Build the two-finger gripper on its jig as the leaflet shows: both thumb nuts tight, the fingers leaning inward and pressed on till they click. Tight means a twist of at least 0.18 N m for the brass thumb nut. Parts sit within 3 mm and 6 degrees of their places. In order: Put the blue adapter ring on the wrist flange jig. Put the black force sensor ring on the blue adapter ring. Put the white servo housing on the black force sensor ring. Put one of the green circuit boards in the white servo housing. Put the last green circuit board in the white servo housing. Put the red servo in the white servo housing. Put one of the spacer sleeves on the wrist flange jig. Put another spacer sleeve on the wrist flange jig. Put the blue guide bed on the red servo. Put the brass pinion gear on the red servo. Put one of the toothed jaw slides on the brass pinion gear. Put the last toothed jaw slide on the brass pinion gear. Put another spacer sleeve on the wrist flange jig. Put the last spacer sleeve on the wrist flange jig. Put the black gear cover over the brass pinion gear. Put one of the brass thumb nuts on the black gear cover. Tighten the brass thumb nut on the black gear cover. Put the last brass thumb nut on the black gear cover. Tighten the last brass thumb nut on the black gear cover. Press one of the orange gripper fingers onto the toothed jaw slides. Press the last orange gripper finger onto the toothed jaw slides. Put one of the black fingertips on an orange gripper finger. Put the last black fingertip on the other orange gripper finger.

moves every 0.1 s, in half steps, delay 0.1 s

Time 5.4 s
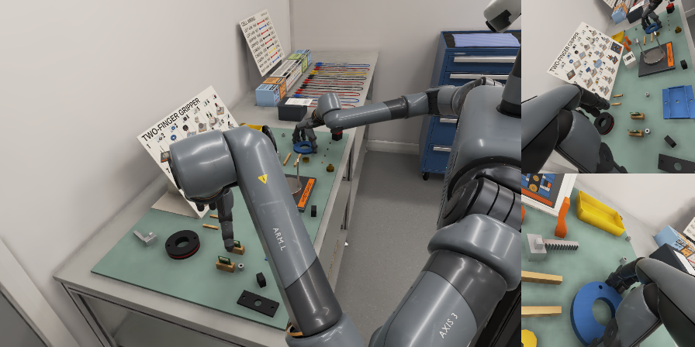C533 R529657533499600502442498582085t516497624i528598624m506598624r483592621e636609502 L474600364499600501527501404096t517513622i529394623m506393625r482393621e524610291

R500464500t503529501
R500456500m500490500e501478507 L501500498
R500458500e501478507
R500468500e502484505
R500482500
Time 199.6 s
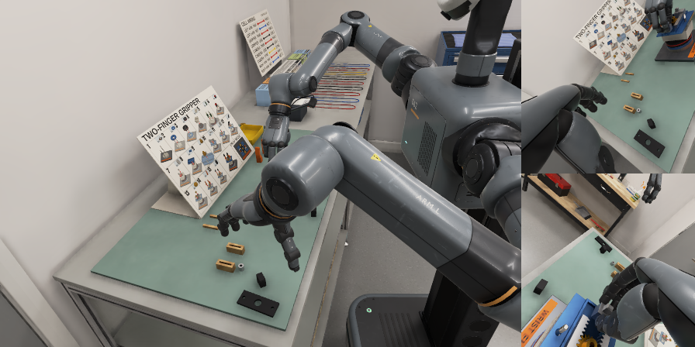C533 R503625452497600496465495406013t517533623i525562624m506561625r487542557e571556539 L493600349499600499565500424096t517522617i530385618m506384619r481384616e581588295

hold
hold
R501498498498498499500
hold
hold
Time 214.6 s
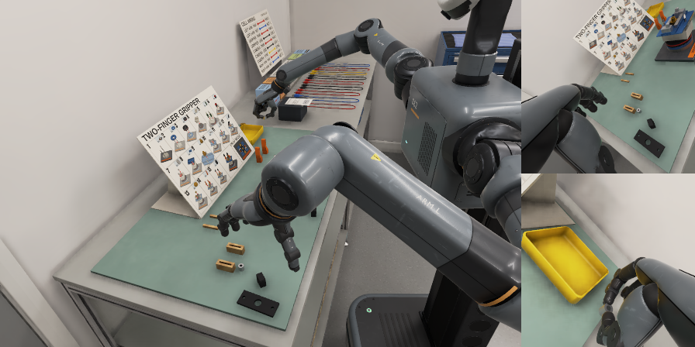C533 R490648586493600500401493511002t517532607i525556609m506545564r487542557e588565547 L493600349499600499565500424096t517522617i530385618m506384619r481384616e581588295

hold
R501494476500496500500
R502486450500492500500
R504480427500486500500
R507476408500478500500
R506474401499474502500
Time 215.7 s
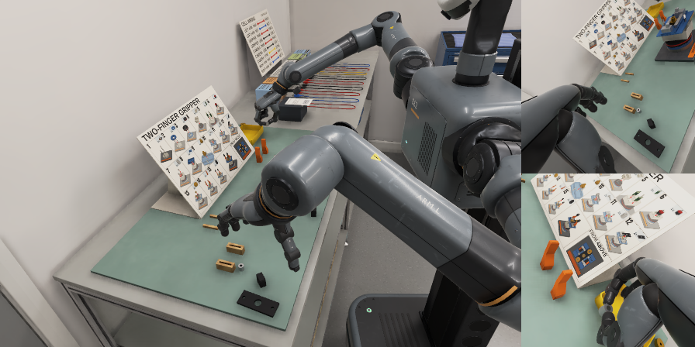C533 R492638545493600498403492476002t517532607i525556609m506545564r487542557e601560546 L493600349499600499565500424096t517522617i530385618m506384619r481384616e581588295

R507472394498472499500
R507474394498472499500
R506474396497472501500
R504474395497472501500
R505474393498472499500
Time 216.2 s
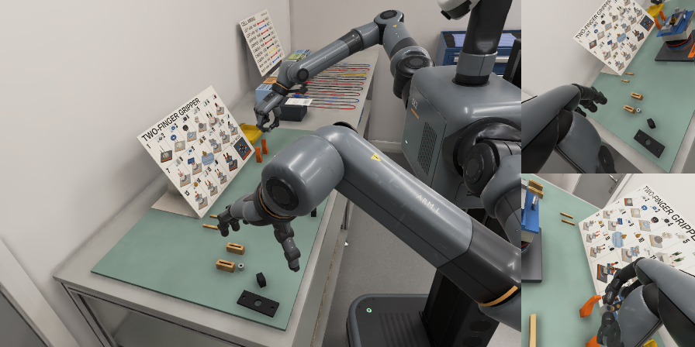C533 R494630516493600496413492451002t517532607i525556609m506545564r487542557e602559546 L493600349499600499565500424096t517522617i530385618m506384619r481384616e581588295

R504474395500472500500
R504474395500472500500
R506474396498472499500e461490494
R507476394498472499500
R504476395497472501500
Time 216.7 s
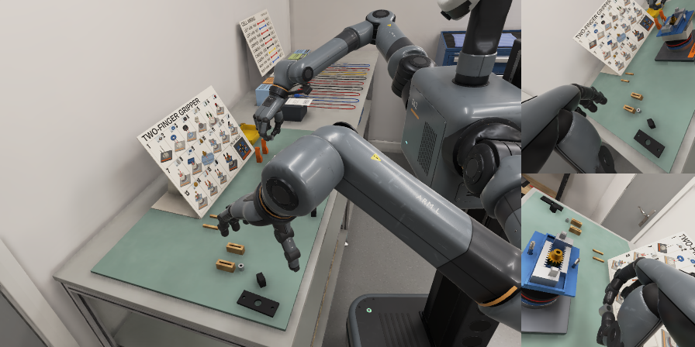C533 R496623487495600494429492430002t517532607i525556609m506545564r487542557e594558545 L493600349499600499565500424096t517522617i530385618m506384619r481384616e581588295

R506484405497476501500
R503492419497482501500
R503510448498490499500
R502524477
R501518494
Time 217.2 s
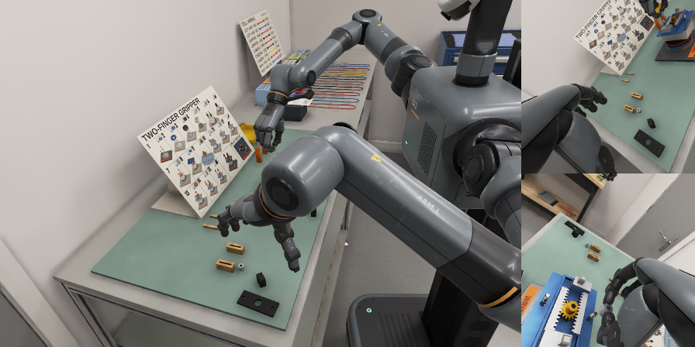C533 R497623466496600493442492419002t517532607i525556609m506545564r487542557e581557543 L493600349499600499565500424096t517522617i530385618m506384619r481384616e581588295

hold
hold
hold
R502506501502500501500
R502512501
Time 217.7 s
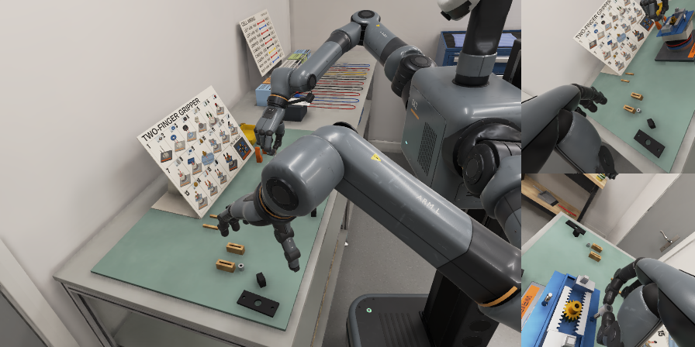C533 R498624466496600493442492419002t517532607i525556609m506545564r487542557e581557543 L493600349499600499565500424096t517522617i530385618m506384619r481384616e581588295

R500512500
R500510500
hold
hold
R500500500t501506498i499494496r500501500
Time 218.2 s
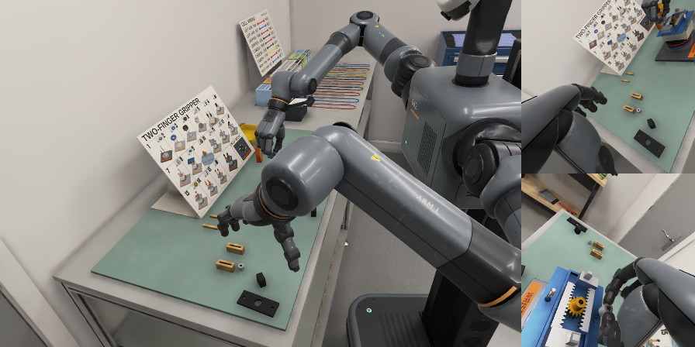C533 R498626466496600493442492419002t517532607i525556609m506545564r487542557e580557543 L493600349499600499565500424096t517522617i530385618m506384619r481384616e581588295

hold
R500502500
R500514500
R500526500499500502500
R500524500e496502500
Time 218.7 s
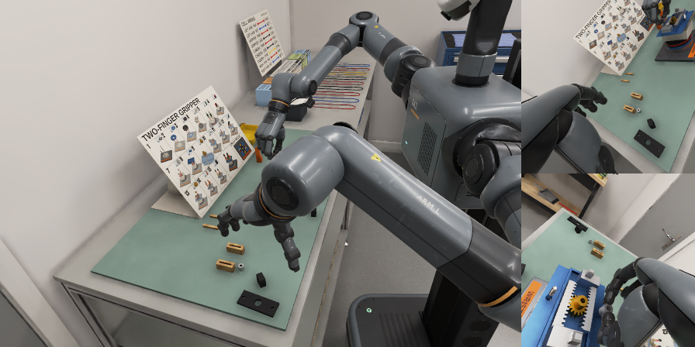C533 R497629466495600493442491419002t517532607i525556608m506545564r486543557e580558543 L493600349499600499565500424096t517522617i530385618m506384619r481384616e581588295

R500518500e493496497
Re496498498
R500502500
hold
hold
Li500501500m500501500
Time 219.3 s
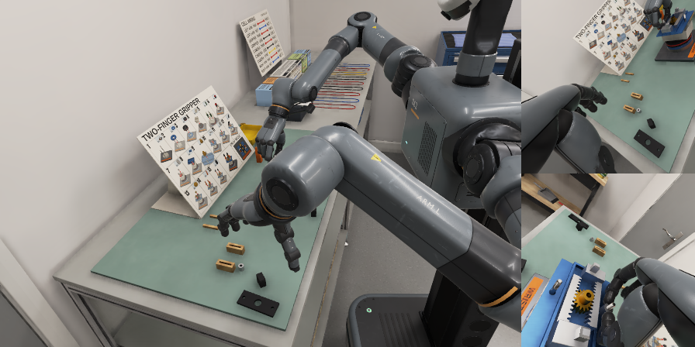C533 R497631466495600493442491419002t517532607i525556608m506545564r486543557e579558542 L493600349499600499565500424096t517522617i530385618m506384619r481384616e581588295

Lt500498501i500503502m500517502r501508503
Lt500495503i499506504m500552491r503535502
Lt500492505i499508505m500562471r506569476
Lt500493504i499507504m500547458r505562457
Lm500521467r502532457
Lr500508477
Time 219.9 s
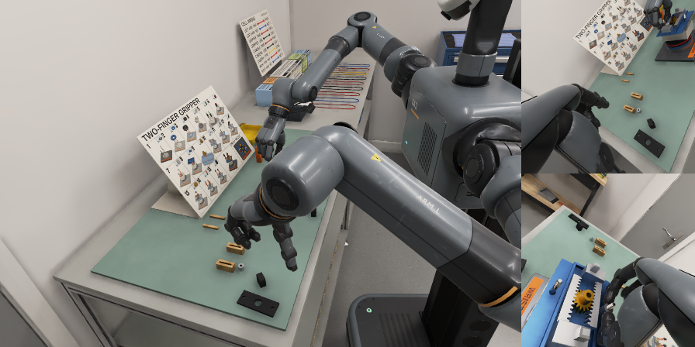C533 R497631466495600493442491419002t517532607i525556608m506545564r486543557e579558542 L493600349499600499565500424077t517515621i529393623m506450592r487453594e581588295

Lm500502494r500502492
Lr500500494
Rt501503499i500497498
Rt500500501i500499500
Rt500499500i500501500 Lr500500499
